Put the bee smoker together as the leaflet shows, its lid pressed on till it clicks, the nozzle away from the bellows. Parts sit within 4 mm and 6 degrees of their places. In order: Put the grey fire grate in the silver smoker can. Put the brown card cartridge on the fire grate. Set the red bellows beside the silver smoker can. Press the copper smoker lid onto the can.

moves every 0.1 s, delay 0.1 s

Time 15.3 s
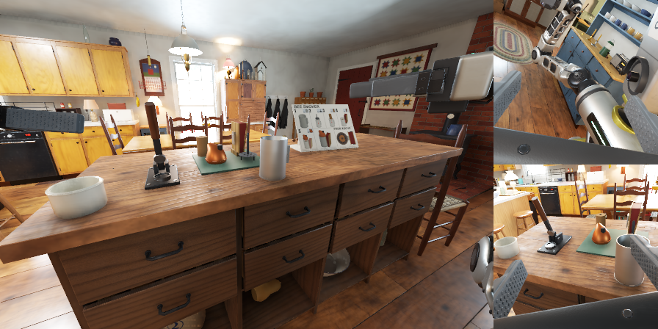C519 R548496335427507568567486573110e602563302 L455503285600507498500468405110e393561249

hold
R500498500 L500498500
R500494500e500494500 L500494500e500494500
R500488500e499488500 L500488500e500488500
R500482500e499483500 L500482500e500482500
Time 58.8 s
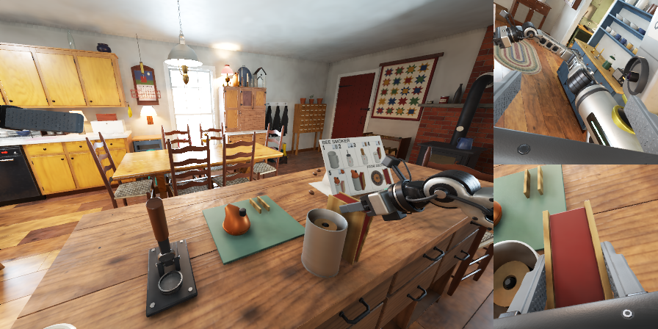C519 R572573364464561570589501545054e622552261 L455503285600507498500468405110e393560250

R500500500
hold
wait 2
R501487498
R502474495
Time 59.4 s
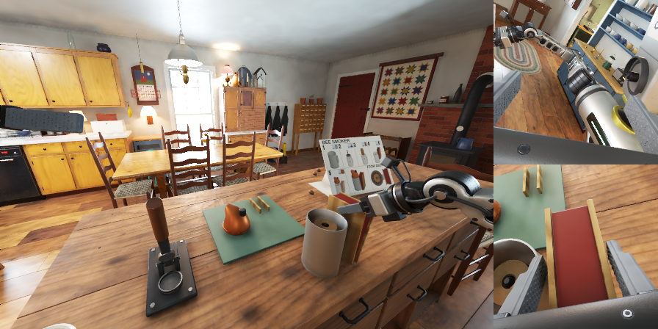C519 R572573364464562570589500545063e622552260 L455503285600507498500468405110e393560250

R501465492
R496465491500500500494e499500507
R478479493499499500500e499498513
R461496495499498500494e499496517
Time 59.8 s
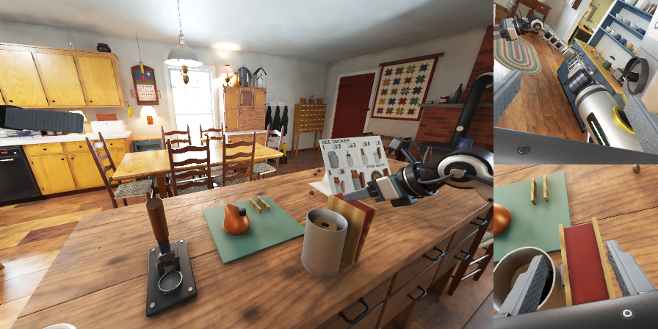C519 R572560361464561570589500545058e622551261 L455503285600507498500468405110e393560250

R452507497
R450511498500499500495
R450513501500498500500
R451513504500498500495
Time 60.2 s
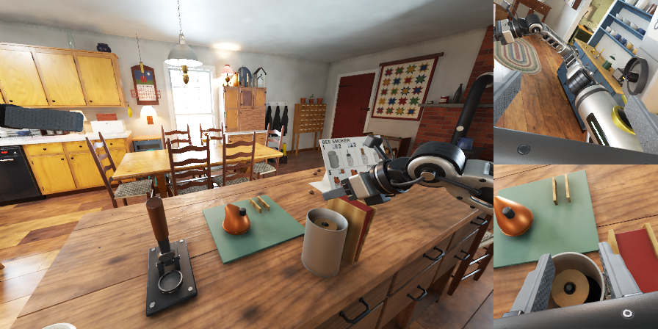C519 R553561359463562569588500547047e621548270 L455502285600507498500468405110e393560250

R451513508
R452513511500499500497
R453514515500498500500
R455513518
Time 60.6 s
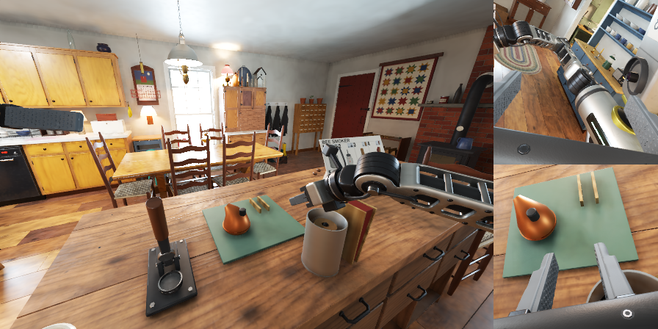C519 R532567362462562568587500549039e615543288 L455502285600507498500468405110e393560250

R456513521500499500500
R457512524500498500500e467494539
R459512527e464493536
R462511529500499500500
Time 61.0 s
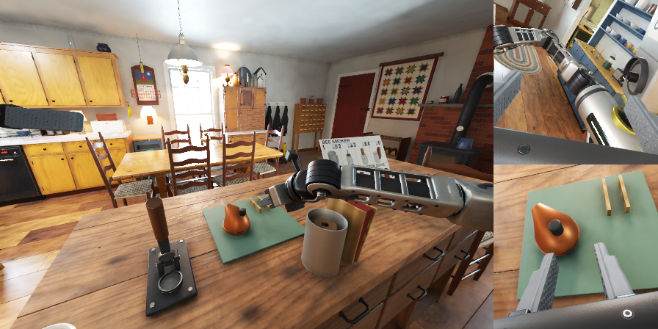C519 R513573371460563567586500551039e601541307 L455502285600507498500468405110e393560250

R469510525500499500500
R477507519
R488503510
hold
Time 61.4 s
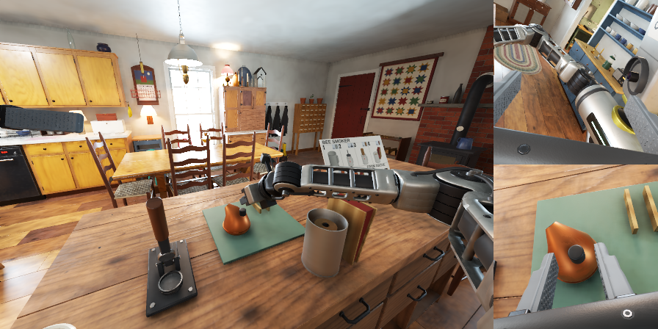C519 R499577381460563566585500552039e588540318 L455503285600507498500468405110e393560249

hold
hold
R500500501
hold
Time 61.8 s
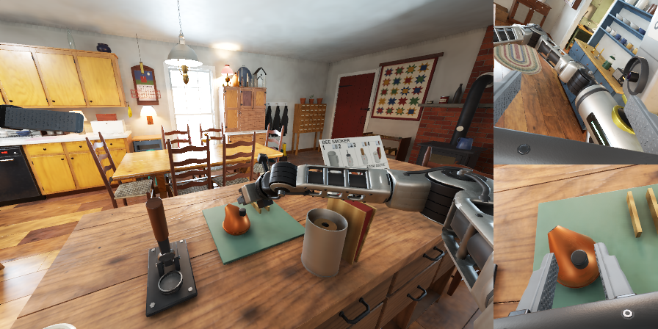C519 R498577382459563566585500552039e587540318 L455503285600507498500468405110e393560250

R498505502
R496515505
R493523509
R492527510
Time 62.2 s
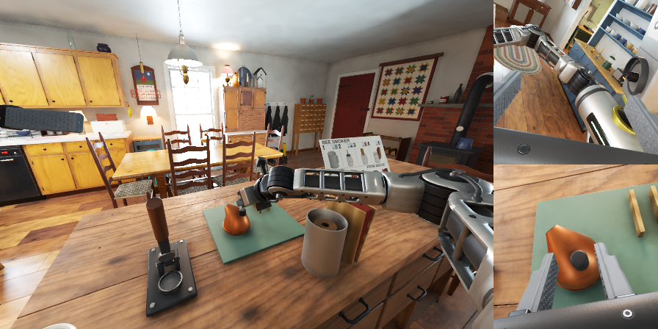C519 R496581384459563566585500552039e586541319 L455503285600507498500468405110e393560250

R493525509
R496520507
R497512505500499500500
R499505502
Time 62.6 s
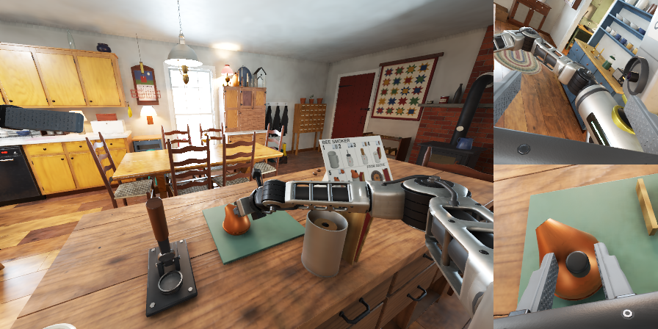C519 R494591387459563566585500552039e582545321 L455503285600507498500468405110e393560250

hold
hold
hold
R500500500500500500470
hold
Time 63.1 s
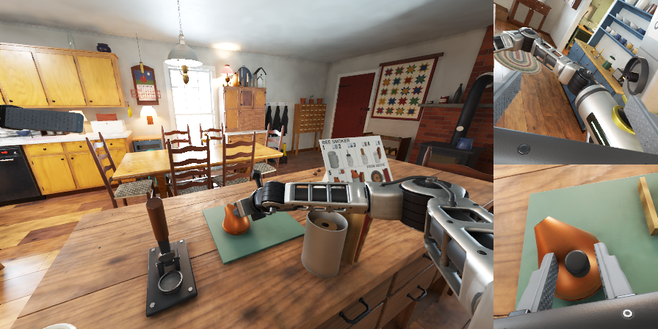C519 R494592387459563566585500553037e581546322 L455503285600507498500468405110e393560250

hold
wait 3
R502486500e502490500
R505471498500498499500
R511459493501491500500
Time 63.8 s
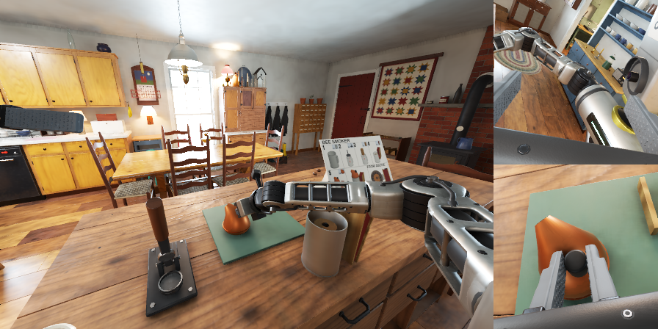C519 R494590387459563566585500553022e582544321 L455503285600507498500468405110e393560249

R519455488500486500500
R524452487500484501500
R525452486500483501500
R527454485500482500500
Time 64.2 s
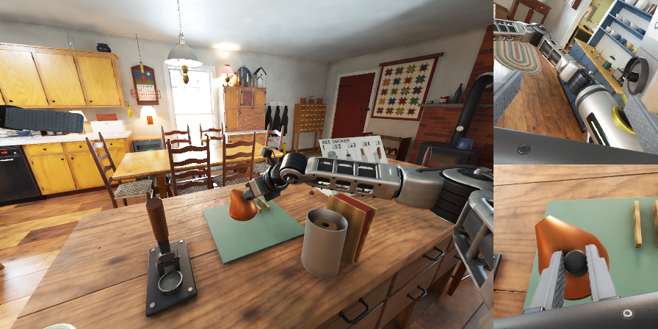C519 R501571383449563558575500566022e592539315 L455503285600507498500468405110e393560249

R529456484500482500500
R534462482500481501500
R539470479500481501500
R544482477500481500500
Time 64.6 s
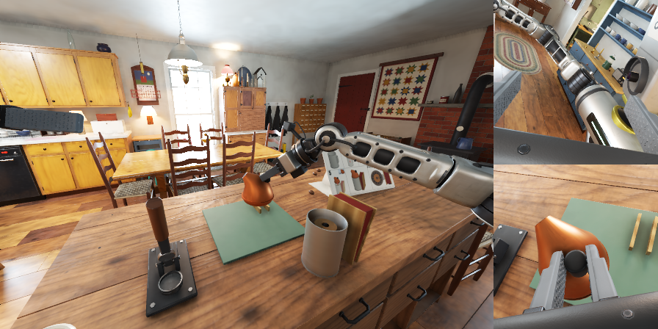C519 R514553376435564542555500584022e602538306 L455503285600507498500468405110e393560249

R548493476500482500500
R550500475500483501500
R550503475500483500500
R550505476500483500500
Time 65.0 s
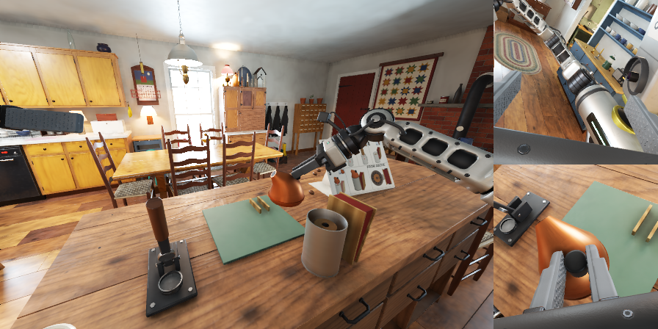C519 R534549366426563524531500595022e610541296 L455503285600507498500468405110e393560249

R547506477500484500500
R535510482500488500500
R522513489499493500500
R510510495499496500500
